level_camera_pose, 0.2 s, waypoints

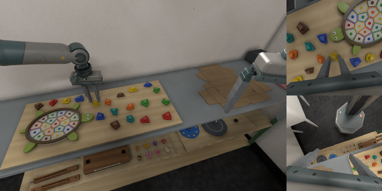R 314 310 247, 0 100 0, -98 0 20, 128. L -256 524 497, 0 100 0, -100 0 -7, 31. Base. Camera 573, 0 71 71, 100 0 0
R579578312500600500402500520128 L436631374500600500400500493031 B500500500

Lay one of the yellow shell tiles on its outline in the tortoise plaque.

L436634374
